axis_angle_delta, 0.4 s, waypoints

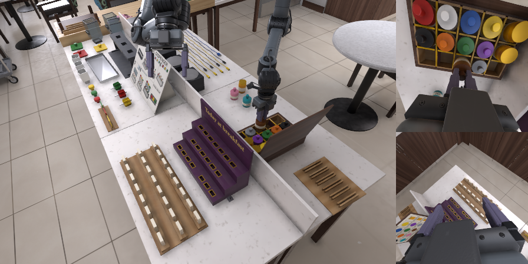R 571 -180 508, 65 0 -76, 0 -100 0, 94. L 364 170 129, 0 0 -100, 55 -83 0, 16. Base. Camera 1192 -8 922, -67 -10 -73, -8 99 -6

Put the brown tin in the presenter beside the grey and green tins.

right position: 0.0 0.0 0.0
left position: 0.0 0.0 -3.0; gripper: 0.0
base: 0.0 0.0 0.0
